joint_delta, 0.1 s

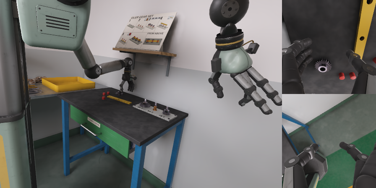R joints 119 87 -115 126 -73 -14 -138, 478 -425 1066, 42 -3 -91, -9 -100 -1, 50, tips 0 -35 145, 23 102 129, 0 33 147, -23 103 129. L joints 24 6 32 81 -28 -106 14, 553 443 857, 2 -1 -100, -94 -33 -1, 80, tips 0 50 145, 23 -47 147, 0 -48 146, -23 -47 147. Torso joints 816. Base. Camera 36 -644 1153, 51 82 -25, 86 -49 11

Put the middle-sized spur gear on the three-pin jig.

R500500500500500500500501t500500500i500501500m500500500r500500500 L507524522473496512477499t500500500i500500500m500500500r500500500 B500500500
